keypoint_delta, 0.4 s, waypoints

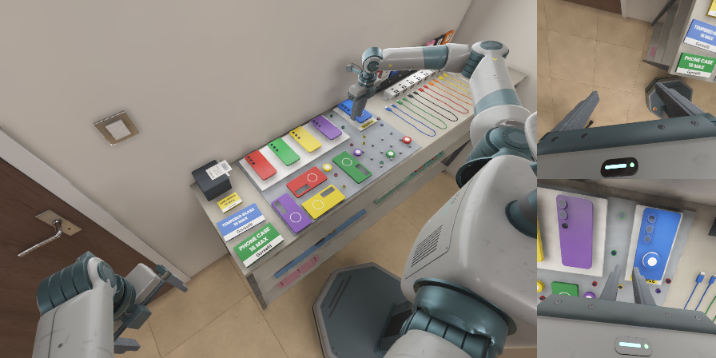R 345 788 881, -1 100 0, 82 1 57, 26. L -282 613 74, 0 100 0, 59 0 81, 128. Base. Camera 866, -5 82 57, 100 6 0

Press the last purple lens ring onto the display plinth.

R616524503502500498502500498 L500500500 B500500500
